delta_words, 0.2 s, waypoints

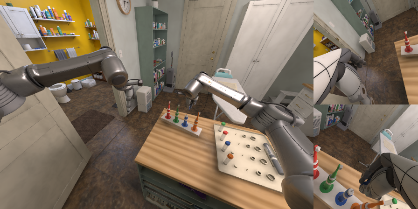R 233 450 609, 3 100 3, 49 -4 87, 2, tips 17 41 133, 26 58 135, 6 60 135, -11 47 60. L -142 325 483, 0 100 0, 8 0 -100, 104, tips 9 10 133, 25 -112 135, 6 -113 135, -11 -113 131. Base. Camera 662, 0 57 82, 100 0 0

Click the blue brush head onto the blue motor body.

R left 3 down 27 away 4 tipaway 1 ccw 2 tipleft 1 close 2t499511497i499496499m500493496r500500500 L right 1 near 1 tipaway 0 B500500500
